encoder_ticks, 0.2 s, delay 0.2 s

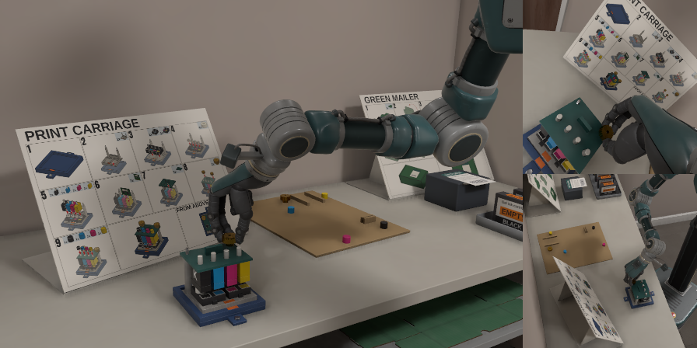R joints 17 25 -50 106 -6 -83 68, 475 -65 101, 0 0 -100, 96 -28 1, 11, tips 10 34 123, 24 62 125, 5 58 124, -10 42 56, -22 42 51. Torso joints 912. Base. Camera 53 692 445, 42 -87 -26, -90 -44 1
2238,2327,1484,3251,1980,1105,2824,11,10,34,123,24,62,125,5,58,124,-10,42,56,-22,42,51,912,0,0,2048

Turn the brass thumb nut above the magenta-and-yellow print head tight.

2232,2269,1504,3224,1925,1018,2897,0,24,62,111,21,46,119,5,49,120,-11,43,55,-21,42,51,912,0,0,2048
